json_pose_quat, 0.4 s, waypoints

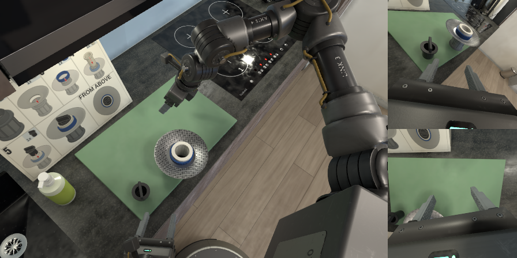R 556 -360 1059, 36 3 -93, 10 -99 1, 85. L 377 -48 1011, 31 -84 -45, -87 -44 22, 63. Camera 305 58 1722, 17 -48 -86, -85 -52 12
{"right": {"position": [0.556, -0.360, 1.059], "rotation": [0.006, -0.981, -0.052, -0.186], "gripper": 0.085}, "left": {"position": [0.377, -0.048, 1.011], "rotation": [0.351, 0.753, -0.397, 0.391], "gripper": 0.063}}

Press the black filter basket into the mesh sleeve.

{"right": {"position": [0.557, -0.360, 1.060], "rotation": [0.006, -0.981, -0.049, -0.188]}, "left": {"position": [0.400, -0.013, 1.028], "rotation": [0.257, 0.844, -0.371, 0.291], "gripper": 0.036}}
